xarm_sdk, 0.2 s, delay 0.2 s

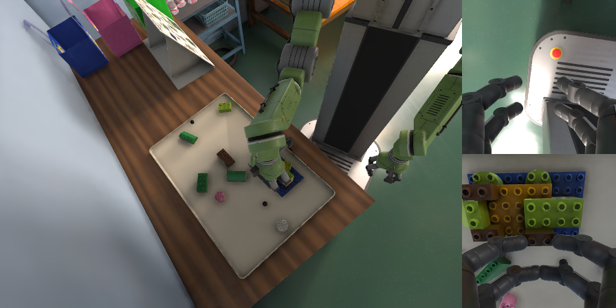R 433 -123 822, 0 0 -100, 29 96 0, 25, tips 19 -19 131, 18 22 131, -18 6 128, -18 -6 129. L 124 192 559, 0 0 -100, 11 -99 0, 40, tips 18 28 146, 18 -28 146, -18 -28 146, -18 28 146. Base. Camera 642 17 1516, -28 -36 -89, -54 82 -17
right.set_servo_cartesian([432.8, -122.8, 822.2, -180.0, -0.2, 162.8])
right.set_gripper_position(167)
right.move_thumb(18.7, -19.1, 131.1)
right.move_index(18.4, 21.6, 131.3)
right.move_middle(-18.4, 6.5, 128.4)
right.move_ring(-18.4, -5.6, 128.6)
left.set_servo_cartesian([124.5, 192.2, 559.3, 179.9, 0.0, 6.3])
left.set_gripper_position(267)
left.move_thumb(18.4, 27.9, 146.2)
left.move_index(18.4, -27.7, 146.4)
left.move_middle(-18.4, -27.7, 146.4)
left.move_ring(-18.4, 27.7, 146.4)
base.move(0.0, 0.0, 0.0)

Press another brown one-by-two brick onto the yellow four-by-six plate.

right.set_servo_cartesian([432.7, -122.9, 820.8, -180.1, 2.0, 162.8])
right.set_gripper_position(66)
right.move_thumb(18.6, -12.1, 127.0)
right.move_index(18.4, 9.0, 125.7)
right.move_middle(-18.4, 1.3, 125.4)
right.move_ring(-18.4, -0.4, 125.5)
left.set_servo_cartesian([124.6, 192.2, 559.3, 180.0, 0.1, 6.3])
left.set_gripper_position(270)
left.move_thumb(18.4, 28.2, 146.2)
left.move_index(18.4, -28.2, 146.4)
left.move_middle(-18.4, -28.2, 146.4)
left.move_ring(-18.4, 28.2, 146.4)
base.move(-0.1, 0.0, 0.0)
